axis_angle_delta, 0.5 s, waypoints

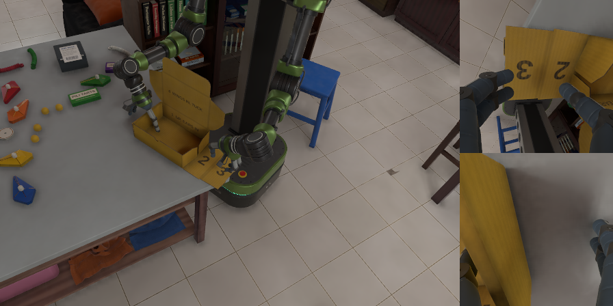R 543 -156 772, 0 -1 -100, 1 -100 1, 126, tips 0 -75 145, 12 74 147, -12 74 146. L 541 247 847, -6 -30 -95, 13 -95 29, 54, tips 0 36 145, 12 -35 147, -12 -35 146. Base. Camera 1216 702 1886, -54 -34 -77, -62 78 9

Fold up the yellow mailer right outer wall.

right position: -0.2 0.0 -2.0; rotation: -0.98 0.13 0.11 0.6; thumb: 0.0 0.1 0.0; index: 0.0 0.0 0.1; middle: 0.0 0.0 0.1
left position: 0.0 0.9 -0.4; rotation: 0.53 -0.56 -0.64 9.4; gripper: 5.4; thumb: 0.0 0.0 0.0; index: 0.0 0.0 0.1; middle: 0.0 0.0 0.1
